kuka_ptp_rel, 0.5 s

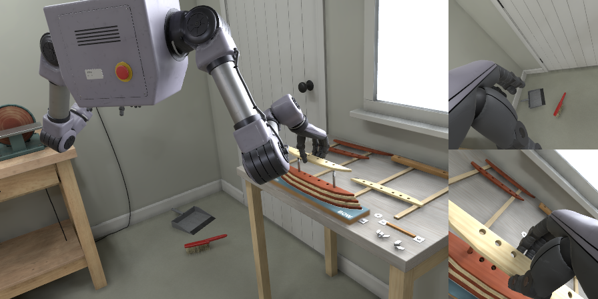R joints -26 26 124 -6 -73 55, 336 -413 143, -1 0 -100, 79 -61 -1, 31, tips 15 22 124, 22 68 126, 5 68 125, -13 67 122, -31 61 109. L joints 4 31 130 26 -92 19, 459 354 294, 1 0 -100, -100 1 -1, 96, tips 15 12 123, 26 -105 124, 5 -106 125, -16 -106 122, -39 -100 104. Torso joints 657. Base. Camera -849 -600 661, 86 36 -36, 34 -93 -13

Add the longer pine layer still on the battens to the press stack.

R: PTP_REL {A1 0.40, A2 -0.97, A3 -2.83, A4 0.14, A5 2.71, A6 -0.85}
R: GRIP(16.0)
